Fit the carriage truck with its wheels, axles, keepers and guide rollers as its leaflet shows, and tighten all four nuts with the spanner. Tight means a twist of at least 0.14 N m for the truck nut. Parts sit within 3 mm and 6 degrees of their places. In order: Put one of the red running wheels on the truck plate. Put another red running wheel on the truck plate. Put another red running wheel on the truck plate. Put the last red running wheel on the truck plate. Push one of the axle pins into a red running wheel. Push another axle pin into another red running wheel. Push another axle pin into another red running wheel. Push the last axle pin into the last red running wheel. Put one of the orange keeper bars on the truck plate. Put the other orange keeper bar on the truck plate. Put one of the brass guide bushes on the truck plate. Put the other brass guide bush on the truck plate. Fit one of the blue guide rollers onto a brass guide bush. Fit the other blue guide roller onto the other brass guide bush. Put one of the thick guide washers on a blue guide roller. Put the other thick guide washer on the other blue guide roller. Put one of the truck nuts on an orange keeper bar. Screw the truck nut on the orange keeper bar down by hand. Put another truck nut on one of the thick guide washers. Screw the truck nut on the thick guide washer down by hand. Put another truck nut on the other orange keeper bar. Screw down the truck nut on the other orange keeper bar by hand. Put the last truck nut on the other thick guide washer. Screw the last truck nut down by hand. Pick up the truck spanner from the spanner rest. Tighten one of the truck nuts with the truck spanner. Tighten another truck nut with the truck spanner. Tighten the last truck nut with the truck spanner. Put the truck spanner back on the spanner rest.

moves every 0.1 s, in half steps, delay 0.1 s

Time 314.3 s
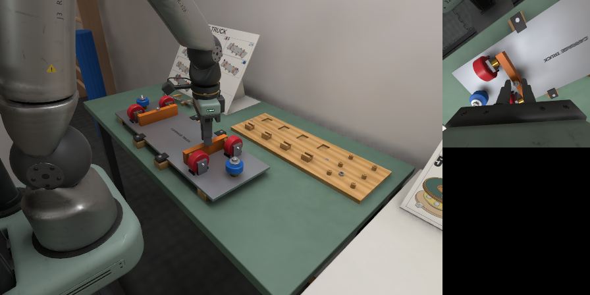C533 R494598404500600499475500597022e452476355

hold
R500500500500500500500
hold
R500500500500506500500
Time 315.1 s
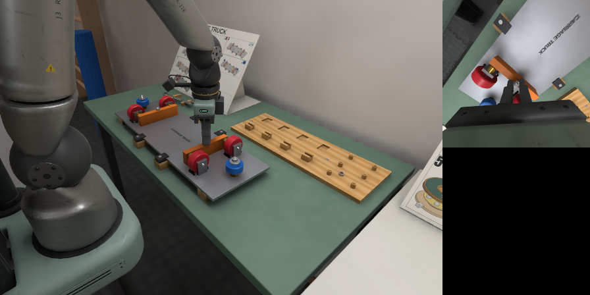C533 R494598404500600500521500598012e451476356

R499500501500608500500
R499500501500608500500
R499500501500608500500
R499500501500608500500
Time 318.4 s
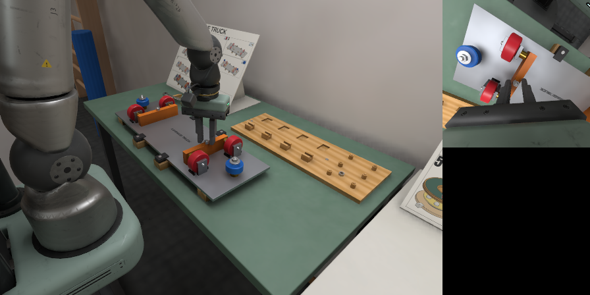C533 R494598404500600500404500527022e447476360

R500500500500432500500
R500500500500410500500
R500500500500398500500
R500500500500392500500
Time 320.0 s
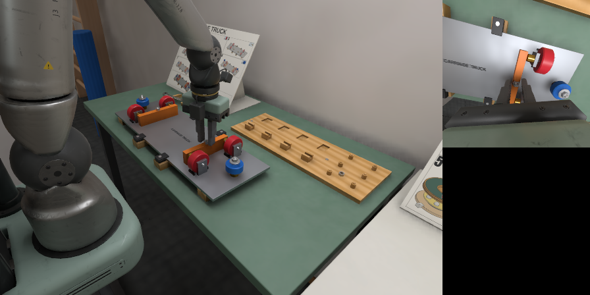C533 R494598404500600500594500466022e450476358

R500500500500392500500
R500500500500392500500
R500500500500392500500
R500500500500392500500e508502491
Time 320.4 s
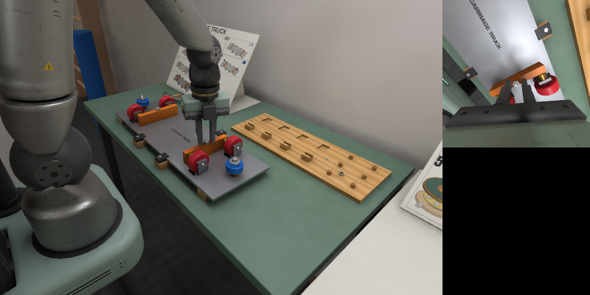C533 R494598404500600500588500547022e450476357

R500500500500392500500
R501500499500392500500
R500500500500394500500
R500500500500414500500
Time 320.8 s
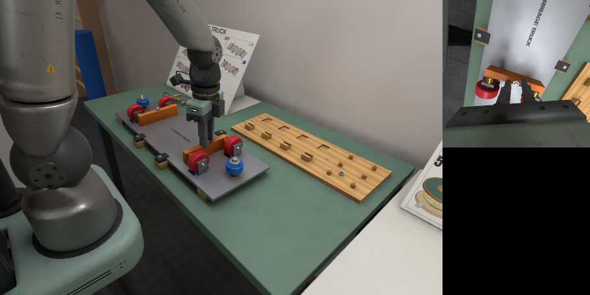C533 R494598404500600500524500597022e452476356

R500500500500438500500
R500500500500456500500
R500500500500470500500
R500500500500486500500
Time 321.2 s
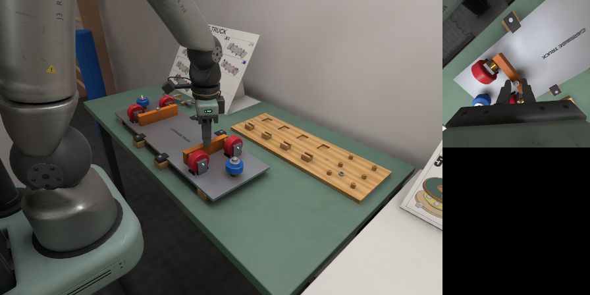C533 R494598404500600500479500598022e452476355

hold
R500500500500500500500
R500500500500500500484
hold
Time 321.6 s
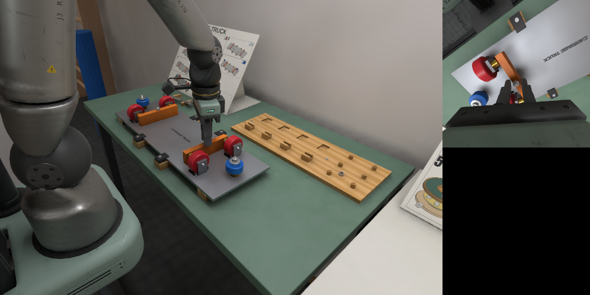C533 R494598404500600500475500597017e452476355

hold
hold
R500500500500506500500
R500500500500534500500
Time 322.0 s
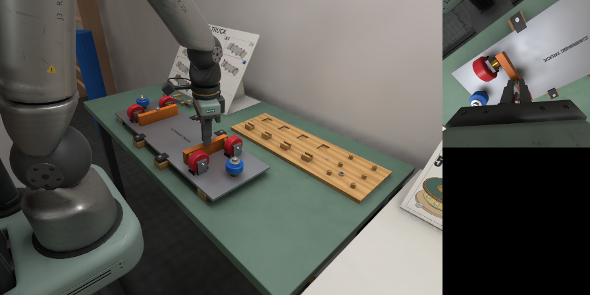C533 R494598404500600500477500597012e452476355

R500500500500568500500
R499500501500588500500
R499500501500596500500
R499502501500598500500
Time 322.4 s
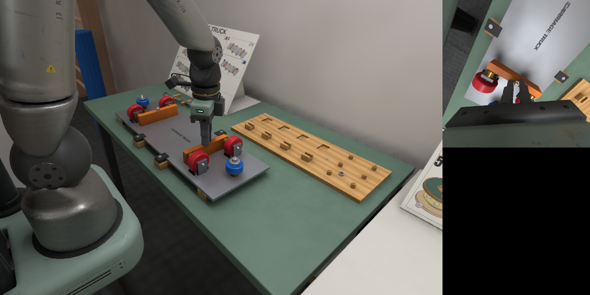C533 R494598404500600500538500592012e452476356

R499502501500598500500
R499502501500600500500
R499502501500600500500
R499502501500598500500
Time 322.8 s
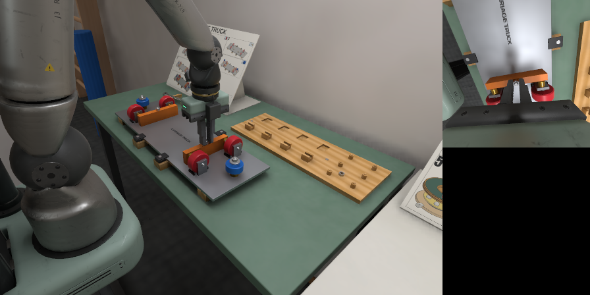C533 R494599404500600500592500540012e451476357

R499502501500598500500
R500502503500600500500
R500502503500600500500
R501502501500600500500
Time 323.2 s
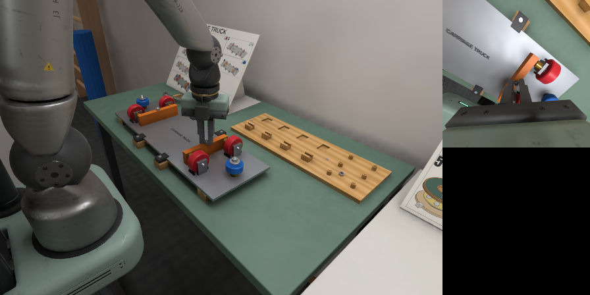C533 R494599404500600500594500465012e450476358

R501502501500600500500
R501502501500600500500
R501502501500598500500
R501502501500598500500
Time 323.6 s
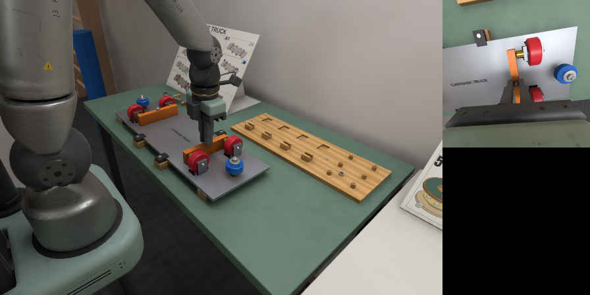C533 R494599404500600500543500410012e449476358

R501502501500600500500
R501502501501600499500
R501502501501600499500
R501502501500600500500
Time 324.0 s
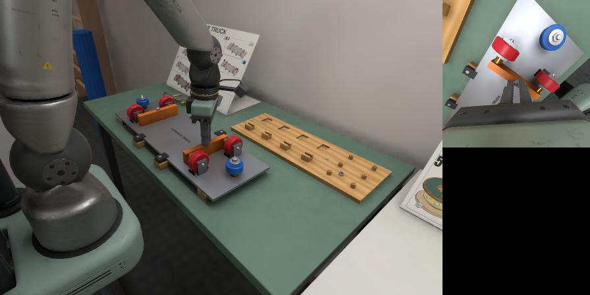C533 R494599404500600500467500405012e449476359

R501502501500600500500
R500502500500600500500
R500502500500598500500
R500502500500598500500
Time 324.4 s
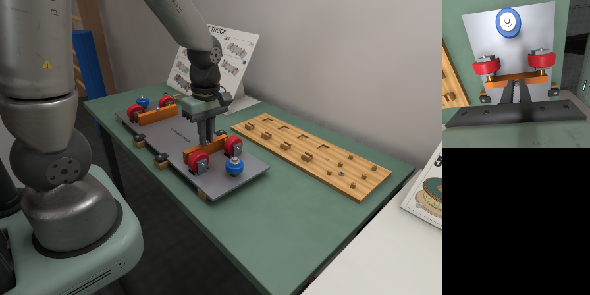C533 R494599404500600500411500455012e448476360

R500502500500596500500
R500502500499580499500
R500502500499562499500
R500502500500544500500
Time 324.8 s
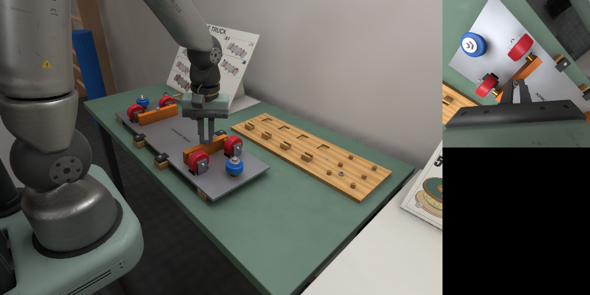C533 R494599404500600500401500515012e448476360

R500502500500530500500
R500502500500516500500
hold
hold
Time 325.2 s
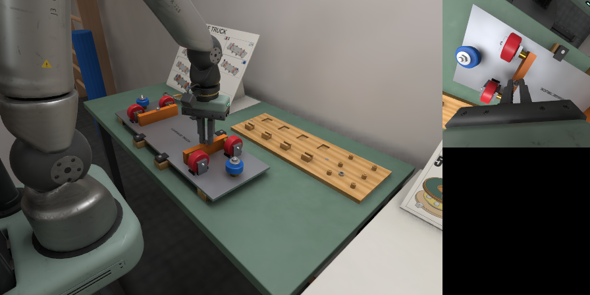C533 R494599404500600500404500529012e447476360

R500502500500500500510
hold
R500502500500498500500
hold
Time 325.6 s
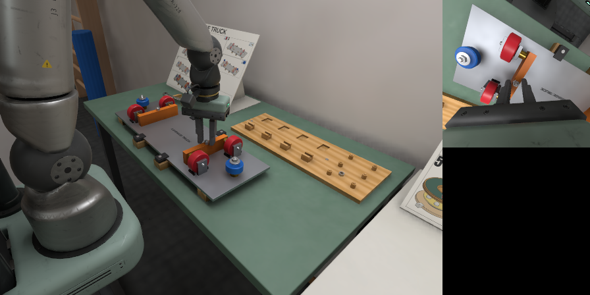C533 R494599404500600500404500529022e448476361

hold
hold
R500486500
R500474500
R507470499
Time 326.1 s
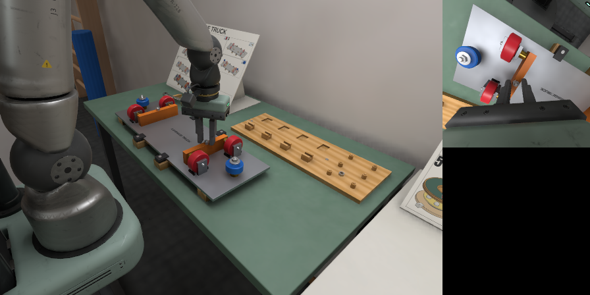C533 R494597404500600500404500529022e446475359

R517474497500496500500
R531482494500482500500
R544492490500470500500
R556498491500466500500
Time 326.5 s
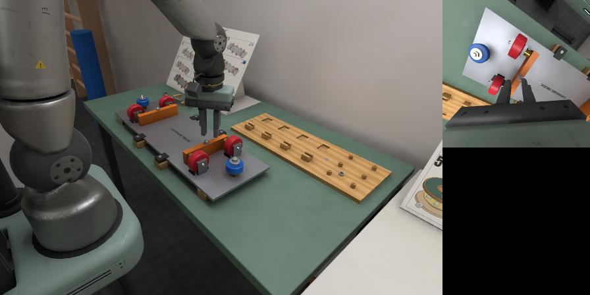C533 R499592403500600500402500520022e447475358

R561500490500464500504
R564500487500464500500
R566500487500464500500
R569502487500466500500
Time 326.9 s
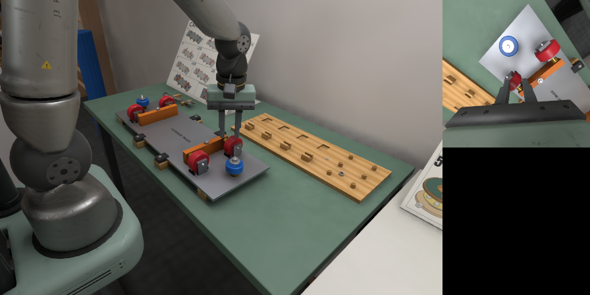C533 R513592400500600500400500492026e455478362

R568504488500468500500e547514507
R562504488501466499500
R556506488501464499500
R552506490499464499500
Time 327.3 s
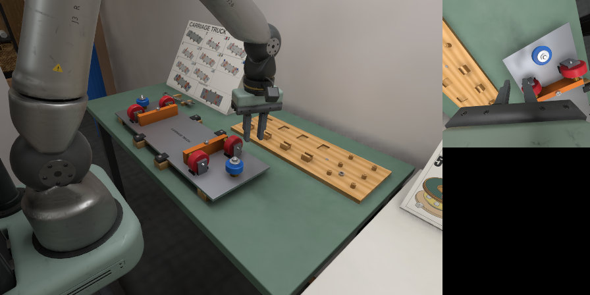C533 R527593398500600500406500466026e464481363

R555506490499466499500
R556506488500464500500
R559508488500464500500
R561508490500464500500
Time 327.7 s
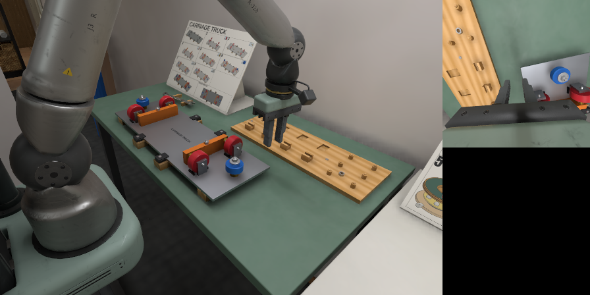C533 R540594395500600500419500441026e473485364

R561508490500464500500
R562508488501466499500
R562508488501466499500
R561508487500464500500
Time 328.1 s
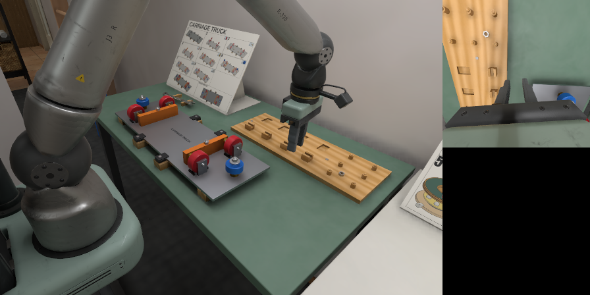C533 R553596393500600500438500421026e484490364

R564508487500464500500
R562508488500464500500
R562510488500464500500
R562510488500464497500
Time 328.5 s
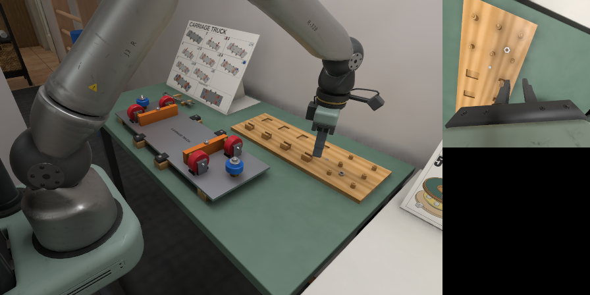C533 R567598390499600500463500407026e494498362

R559510488500466497500
R548516491500472500500
R538526493500478500500
R521532496500488500500
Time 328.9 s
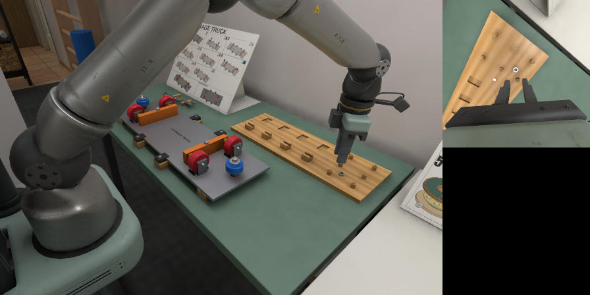C533 R579601388499600500486500401026e502506361

R507530499
R503518500
hold
hold
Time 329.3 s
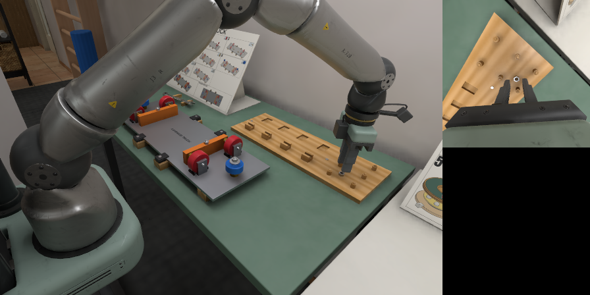C533 R581606388500600500489500401026e504508361

hold
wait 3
R500512500
R499524499
R500528500
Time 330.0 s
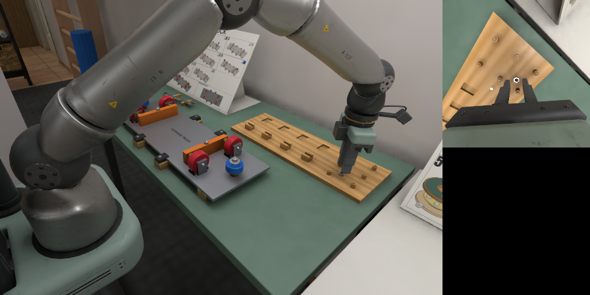C533 R581609388500600500489500401026e505509361

R500524500
R499514501
R500504500501498499500
R500500500
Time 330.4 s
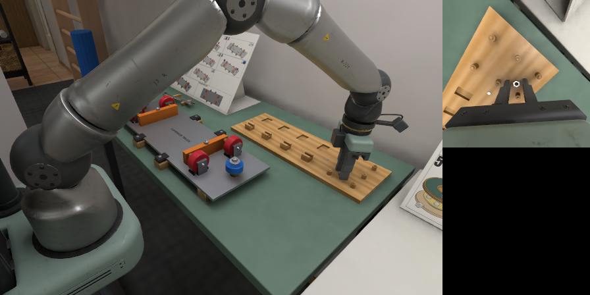C533 R581612388500600500490500401026e506510361

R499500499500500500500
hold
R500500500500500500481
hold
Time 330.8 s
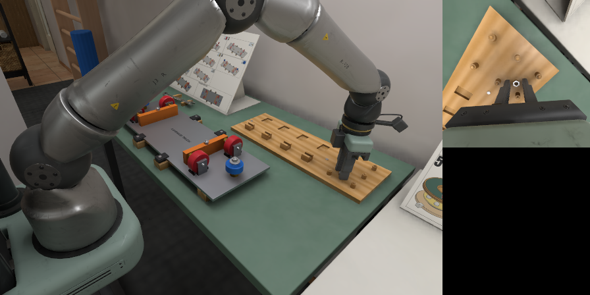C533 R581612388500600500490500401012e506510361

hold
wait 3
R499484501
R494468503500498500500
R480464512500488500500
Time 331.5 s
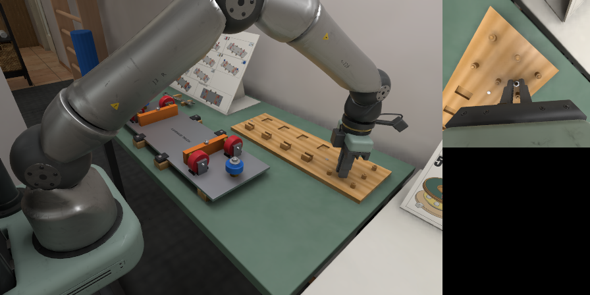C533 R581609388500600500490500400012e504508361

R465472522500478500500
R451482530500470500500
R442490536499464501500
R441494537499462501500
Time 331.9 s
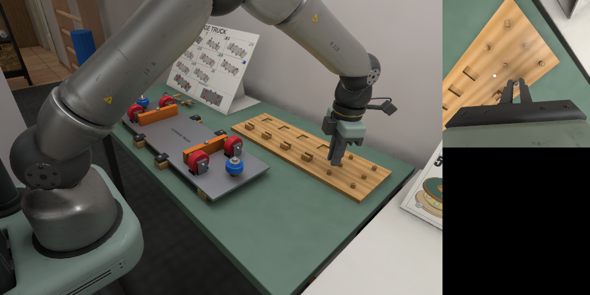C533 R572604393500600500509500400012e498501362

R440492539500462500500e473474496
R440492536500462500500
R440492536500462500500
R440494539500462500500
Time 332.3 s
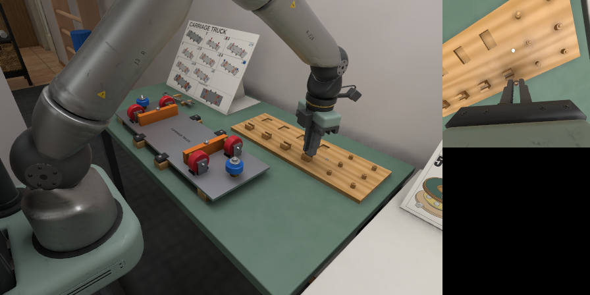C533 R559603401500600500538500407012e492496361

R438494537499462501500
R440494536500462503500
R440492536501462501500
R438492537500462500500
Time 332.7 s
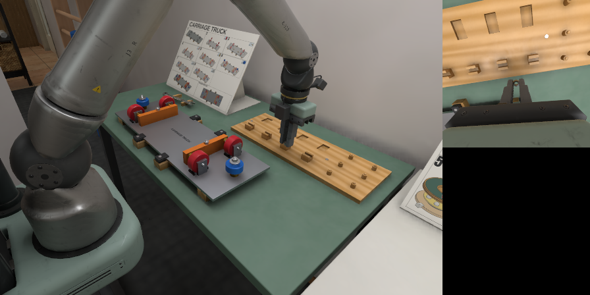C533 R545601409500600500564500423012e486491362

R438494537500462500500
R440494536500464500500
R441492537500464500500
R440492539499462501500
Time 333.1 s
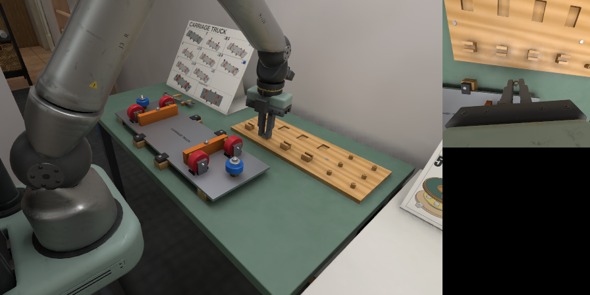C533 R531599418501600500583499444012e480488364

R440494536500462503500
R440494536501462501500
R438494537500462500500
R438492537500462500500
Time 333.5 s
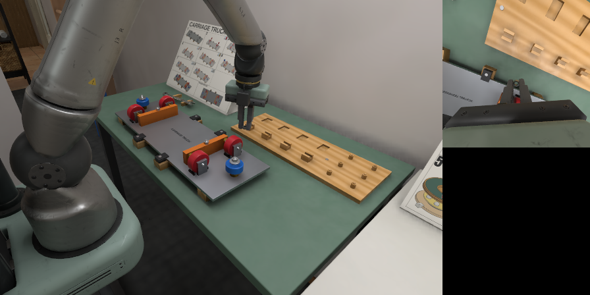C533 R517598426500600500596500471012e476486366

R441492537500462500500
R441494537500462500500
R440494536500462500500
R440492536501464501500
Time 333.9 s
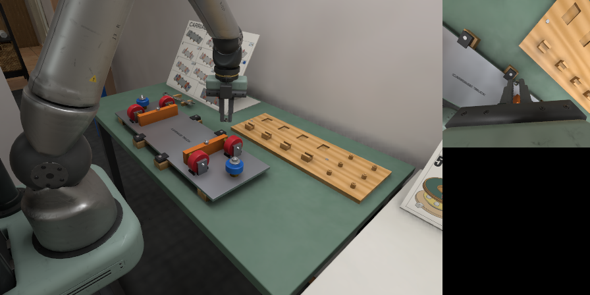C533 R504597434500600500600500501012e472485368

R438492537501464501500e497500509
R440494539500462500500
R441494537500462500500
R438494537500462500500
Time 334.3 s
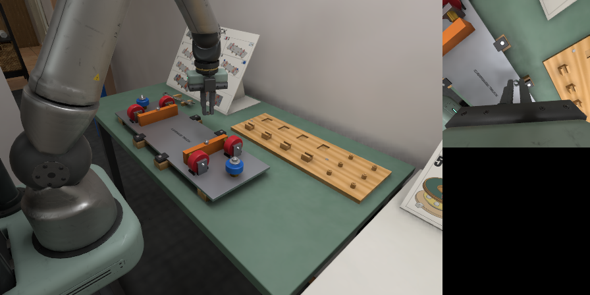C533 R490595442500600500596500530012e471485371

R440494536500462500500
R440492536500462500500
R440492539500462500500
R438494537500462500500
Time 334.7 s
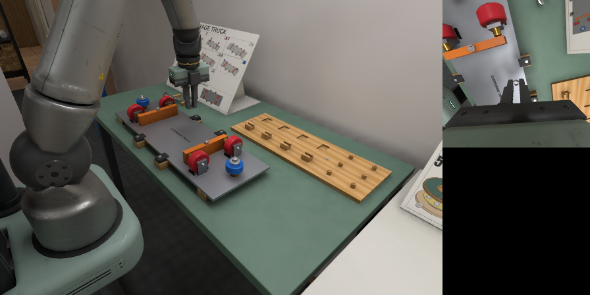C533 R476593451500600500583500556012e470486375

R438494537501462501500
R441492537501464501500
R440494536500464500500
R438494537500462500500
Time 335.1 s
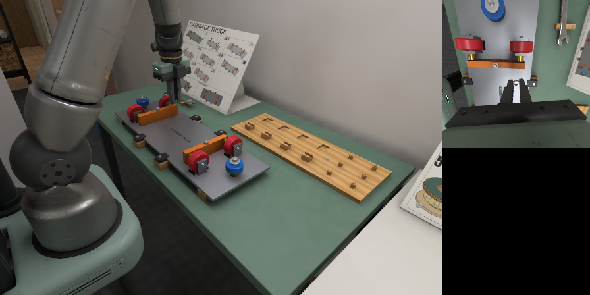C533 R463592459500600500563500578012e469488381

R438492537500462500500
R441494537500462500500
R441494537500462500500
R440494536500462500500
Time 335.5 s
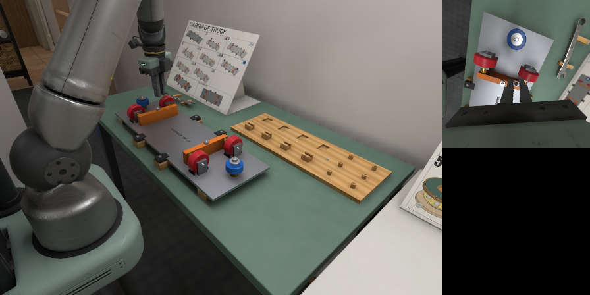C533 R449590467500600500537500593012e468492389

R440494536500462500500
R447498534501464501500e499526538
R455506529501468501500e502526535
R472516517500482500500
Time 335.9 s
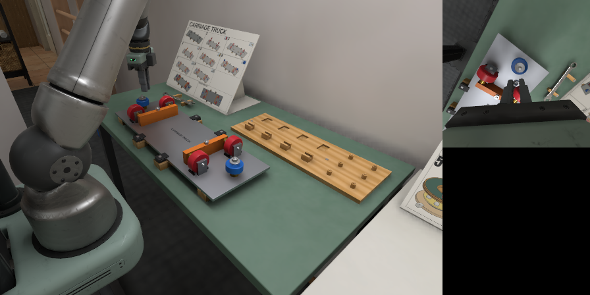C533 R437590475500600500509500600012e468498398

R485522507
R494516503
hold
hold
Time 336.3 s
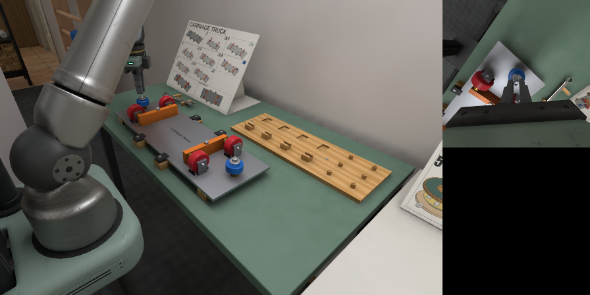C533 R433593477500600500504500600012e467499400

hold
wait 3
R501506501
R503510500
R503512500
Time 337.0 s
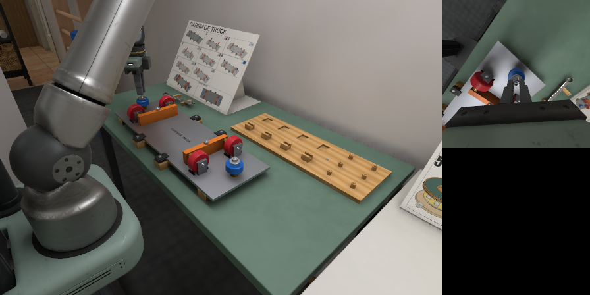C533 R434594477500600500505500600012e467500401

R500510500
R499510501
R500508500
hold
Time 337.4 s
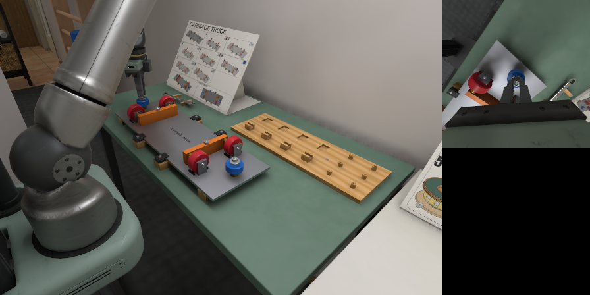C533 R434596477500600500505500600012e467500401

hold
hold
R500504500500534500500
R500504500500570500500
R500504500500588500500
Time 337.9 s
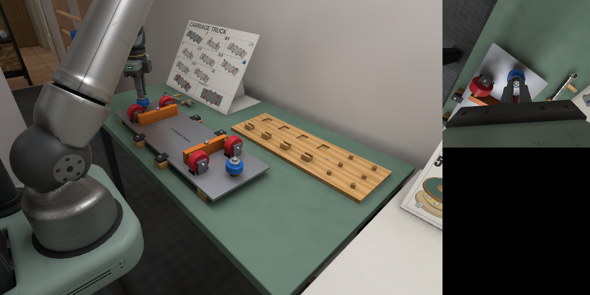C533 R434596477500600500530500595012e465499401

R500504500500598500500
R500504500500602500500
R500504500500602500500
R500502500500602500500e473490499
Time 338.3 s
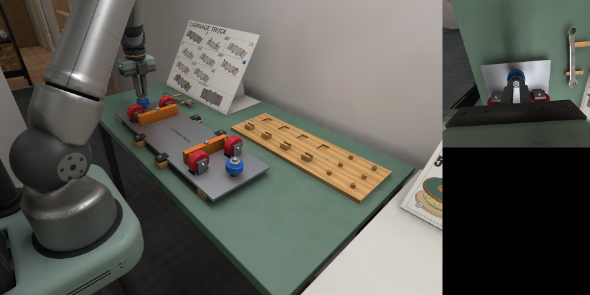C533 R434596477500600500588500548012e457495400

R500502500500602500500
R500502500500604500500
R500502500500604500500
R500502500500602500500
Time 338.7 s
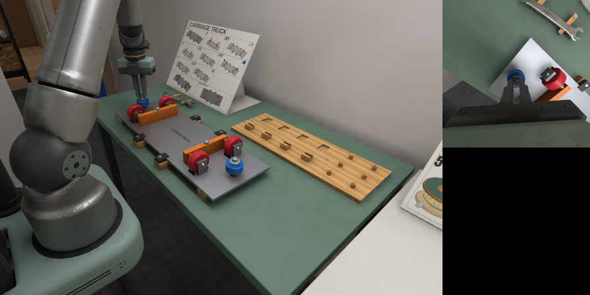C533 R433596477500600500596500472012e451493400

R500502500500602500500
R500502500500600500500
R500502500500600500500
R500502500500602500500
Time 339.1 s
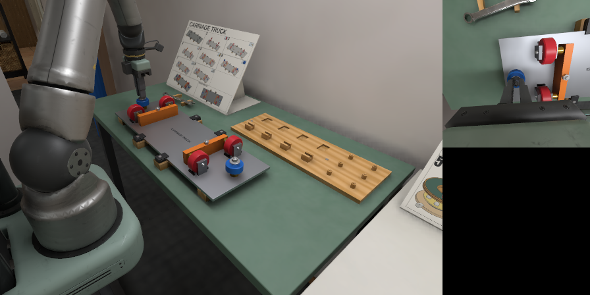C533 R433596477500600500548500412012e444491399

R500502500500602500500
R501502499500600500500
R501502499500600500500
R501502499500602500500e483500500
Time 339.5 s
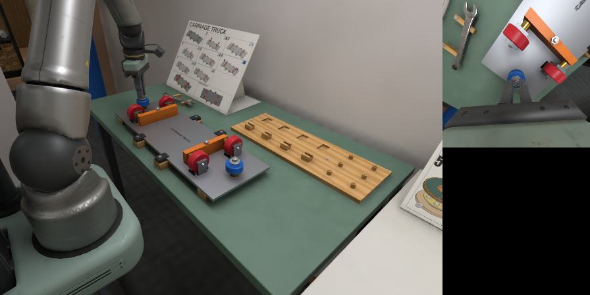C533 R433596477500600500472500404012e438491399

R501502499500598500500
R501502499500580500500
R501502499500560500500
R501502499500544500500
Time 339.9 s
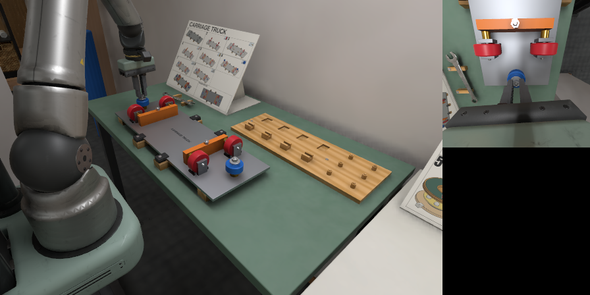C533 R433596477500600500421500439012e434491399

R501502499500530500500
R501502499500516500500
hold
hold
